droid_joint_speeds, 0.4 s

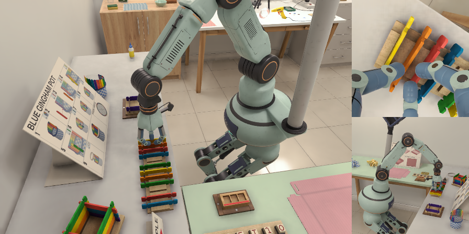R joints -18 21 106 -5 43 -65, 430 143 57, 0 0 -100, 7 100 0, 16, tips 0 -16 147, 14 8 146, -13 8 146. Torso joints 191. Base. Camera 481 720 674, -18 -73 -66, -97 23 1

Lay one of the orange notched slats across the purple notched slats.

[0.01, 0.03, 0.01, 0.00, -0.04, -0.01, 0.88, 0.000, 0.000, 0.000, 0.000, 0.000, 0.000, 0.000, 0.000, 0.000, 0.000, 0.000, 0.000, 0.000]
